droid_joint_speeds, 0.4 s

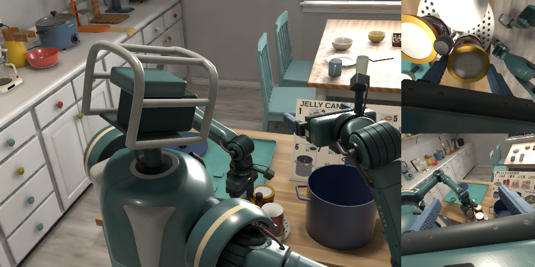R joints 66 64 7 125 -57 78 11, 290 -205 1454, 45 86 -23, 89 -46 1, 110. L joints 92 37 -106 117 -96 76 6, 378 116 985, 0 0 -100, -96 -27 0, 73. Torso joints 491. Base. Camera -345 -677 1876, 51 69 -51, 78 -63 -8

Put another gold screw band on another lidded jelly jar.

[0.00, 0.00, 0.00, 0.00, 0.00, 0.00, 0.00, 0.00, 0.05, 0.01, 0.00, 0.02, 0.04, 0.01, -0.35, 0.20, 0.000, 0.000, 0.000, 0.000]
